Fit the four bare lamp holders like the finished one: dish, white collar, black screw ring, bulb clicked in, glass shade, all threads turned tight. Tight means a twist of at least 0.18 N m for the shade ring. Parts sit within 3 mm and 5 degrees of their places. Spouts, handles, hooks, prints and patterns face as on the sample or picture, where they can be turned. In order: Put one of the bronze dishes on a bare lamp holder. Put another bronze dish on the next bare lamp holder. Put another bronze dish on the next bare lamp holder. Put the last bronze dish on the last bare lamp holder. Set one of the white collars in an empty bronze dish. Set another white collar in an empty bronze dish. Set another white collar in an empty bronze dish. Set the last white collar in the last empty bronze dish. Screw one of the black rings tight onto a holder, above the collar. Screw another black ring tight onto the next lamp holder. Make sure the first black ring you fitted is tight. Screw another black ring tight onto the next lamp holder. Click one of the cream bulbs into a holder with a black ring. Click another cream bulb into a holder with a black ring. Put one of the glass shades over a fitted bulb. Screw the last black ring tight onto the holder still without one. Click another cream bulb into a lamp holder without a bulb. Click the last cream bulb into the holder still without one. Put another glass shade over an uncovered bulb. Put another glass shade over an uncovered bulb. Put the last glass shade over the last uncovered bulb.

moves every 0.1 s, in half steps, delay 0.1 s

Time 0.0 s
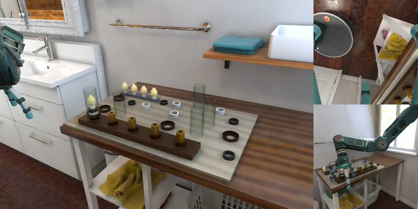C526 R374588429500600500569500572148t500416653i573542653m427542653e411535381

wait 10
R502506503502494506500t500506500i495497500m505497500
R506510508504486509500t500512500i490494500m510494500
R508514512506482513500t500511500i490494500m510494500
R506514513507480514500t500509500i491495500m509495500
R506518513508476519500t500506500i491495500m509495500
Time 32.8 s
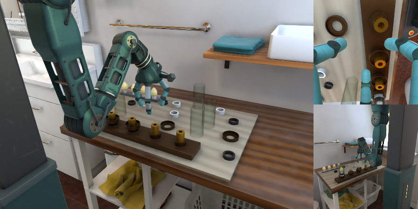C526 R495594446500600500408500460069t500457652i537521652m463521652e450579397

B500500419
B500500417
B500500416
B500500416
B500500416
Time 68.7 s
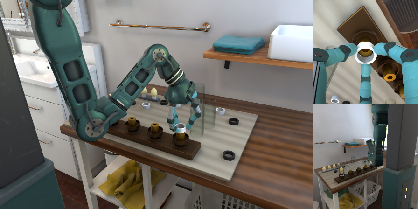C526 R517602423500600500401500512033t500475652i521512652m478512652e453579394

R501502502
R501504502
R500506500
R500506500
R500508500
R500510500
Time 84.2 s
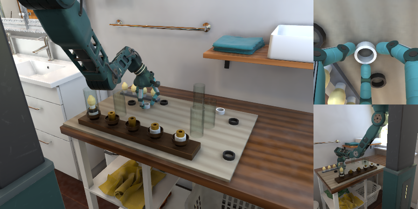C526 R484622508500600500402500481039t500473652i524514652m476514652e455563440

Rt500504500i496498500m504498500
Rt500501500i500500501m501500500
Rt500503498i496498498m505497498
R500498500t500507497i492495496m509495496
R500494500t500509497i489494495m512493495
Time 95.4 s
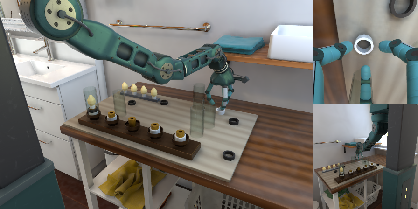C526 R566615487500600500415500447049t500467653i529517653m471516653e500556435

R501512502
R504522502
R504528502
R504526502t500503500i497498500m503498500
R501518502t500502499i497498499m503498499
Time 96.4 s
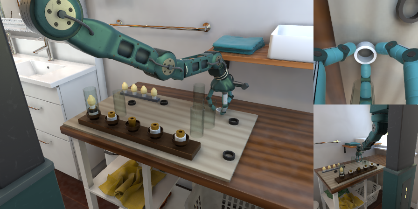C526 R566622488500600500415500447037t500473652i523513652m477513652e502553437

Rt500505500i495497500m505497500
Rt500502499i498499499m502499499
Rt500505498i494496497m506496497
R500498500t500508497i489494495m511494495
R500494500t500509497i489493495m512493495
R499484496t500509496m511494495
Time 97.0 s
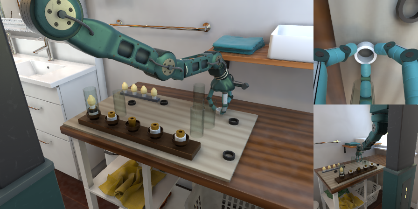C526 R567621488500600500415500447032t500475653i521512652m479512652e502554437

R497474490500502500500
R494464469500508500500
R490452452500512500500t500508497
R480436457
R471420479500504500500
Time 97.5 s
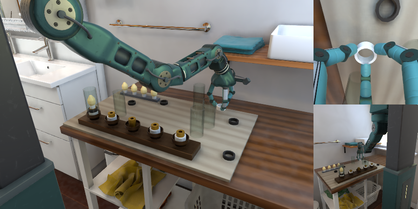C526 R565614482500600500413500451032t500476652i521512652m479512652e498561432

R460414503
R448420520
R432444523498504501500
R418476515498508501500
R410514501498510501500
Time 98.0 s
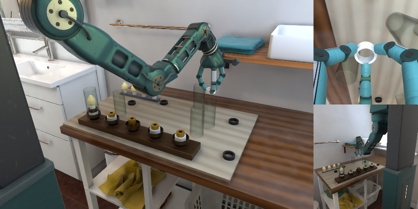C526 R553594482501600501411501454032t500476652i521512652m479512652e493565433

R410540489498510501500
R422562477498504501500
R438574469498496501500
R460574465500490503500
R481564466501488502500
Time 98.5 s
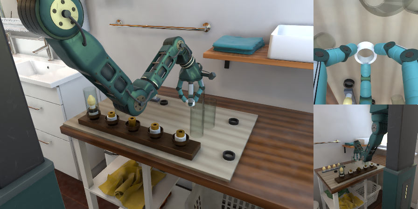C526 R531608477501600500410500457032t500476652i521512652m479512652e478579427

R495548474500492500500
R499532483
R499516493
hold
hold
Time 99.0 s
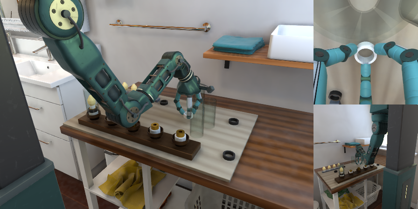C526 R529617472500600500412500453032t500476652i521512652m479512652e473585419

hold
R500494500
R500482500e500482500
R500466500e499464498
R500456500e499454498
R499460498e499458498
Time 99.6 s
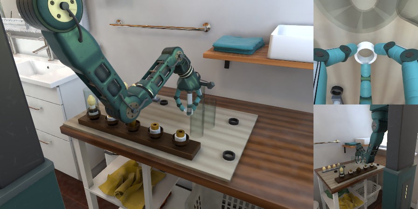C526 R530612473500600500412500453032t500476652i521512652m479512652e473581419

R500472500e499470498
hold
hold
R500500500
hold
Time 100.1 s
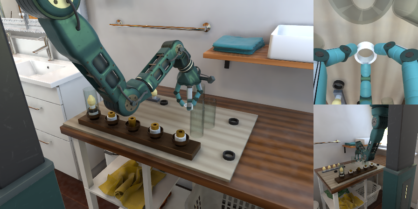C526 R529607472500600500412500453032t500476652i521512652m479512652e473575419

hold
R489488496
R477480490500502500500
R453478481500504500500
R431482473500508500500
R416484466500508500500
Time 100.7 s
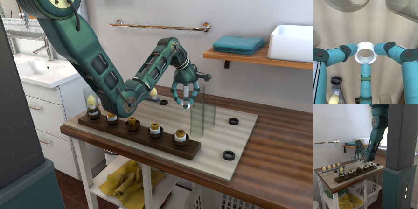C526 R524604470500600500411500454032t500476652i521512652m479512652e470576418

R411484463500508500500
R408484460498506501500
R408484460498506501500
R408484460
R408486460500504503500
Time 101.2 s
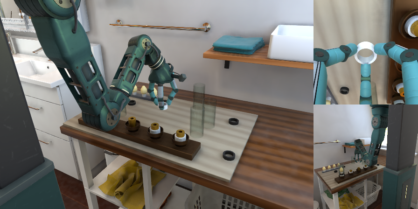C526 R501599460501600500408501460032t500476652i521512652m479512652e457582408

R409490461
R413496463
R427506468
R446516476
R470522488498498501500
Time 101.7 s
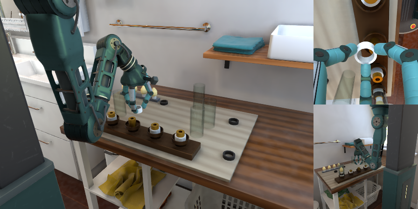C526 R478598450501600501408501462032t500476652i521512652m479512652e448584396

R490522497
R500516500
hold
R500500500
hold
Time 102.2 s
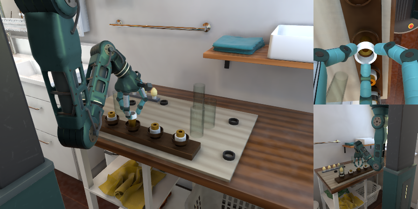C526 R474602449500600500408500461032t500476652i521512652m479512652e446585391

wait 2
R501502502
R503506500
R502506499
R500506500
R500510500
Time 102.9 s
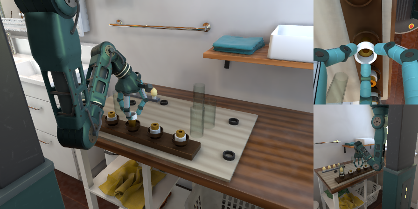C526 R474603449500600500408500461032t500476652i521512652m479512652e446585390

R500512500
R500508500
hold
hold
hold
R500508500
